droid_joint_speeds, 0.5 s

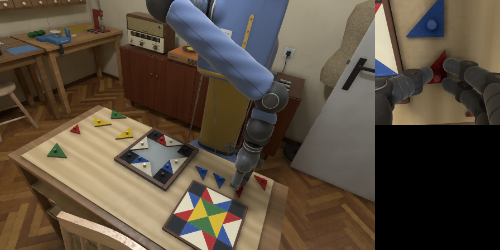R joints 101 -4 -117 84 -63 13 13, 735 221 43, 0 0 -100, -97 24 0, 12, tips 0 -18 176, 15 17 178, -15 17 178. Torso joints 686. Base. Camera 1279 177 663, -76 -25 -60, -38 92 9

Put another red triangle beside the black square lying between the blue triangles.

[-0.01, 0.00, 0.00, -0.01, 0.00, -0.01, 0.00, 0.97, 0.000, -0.001, 0.000, 0.000, -0.011, 0.001, 0.000, -0.003, 0.000, 0.000, 0.000, 0.000, 0.000]
